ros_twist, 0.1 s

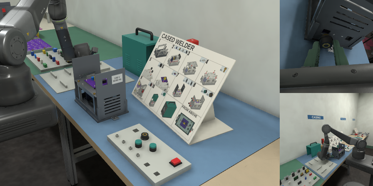R 397 93 836, -25 -87 -43, -87 0 50, 26. Base. Camera -55 -946 1339, 51 74 -44, 82 -57 0

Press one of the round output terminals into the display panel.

twist: {linear: {x: 0.004, y: -0.015, z: -0.007}, angular: {x: 0.00, y: 0.00, z: 0.00}}
gripper: {position: 0.000}
cmd_vel: {linear: {x: 0.000, y: 0.000}, angular: {z: 0.00}}
